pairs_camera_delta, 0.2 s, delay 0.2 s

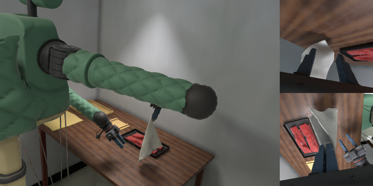R 87 133 1363, -27 83 49, -66 21 -72, 3. L -107 317 1483, 63 77 15, 13 -29 95, 44. Base. Camera 957, 9 -93 -35

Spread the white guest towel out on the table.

R: position x=+0 y=+0 z=+0 grip=-3 | L: position x=+0 y=+0 z=+0 rotation rx=+0.1 ry=-0.1 rz=+0.1 | base forward=+0 left=+0 turn_left=+0.0
